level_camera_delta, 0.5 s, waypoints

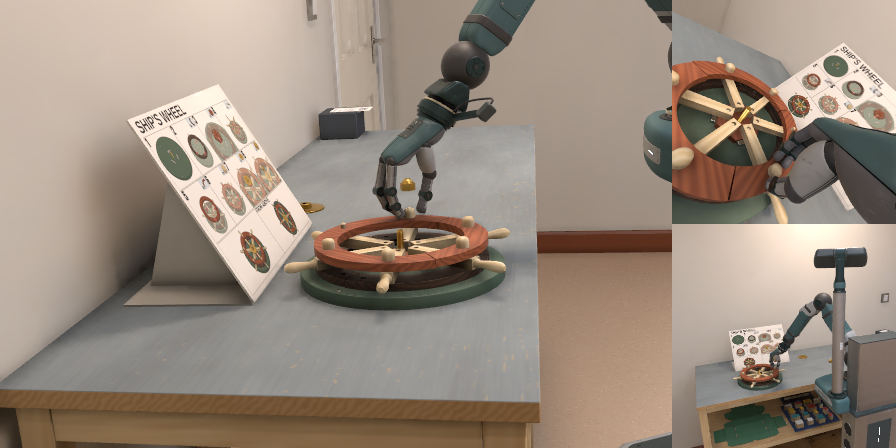R 91 341 1387, 1 100 0, -95 1 -31, 23, tips 16 28 125, 24 66 126, 7 66 125. Base. Camera 417, -2 25 97, 100 7 0

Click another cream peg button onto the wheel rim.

R484486494500500500499t500500500i500500500m500500500
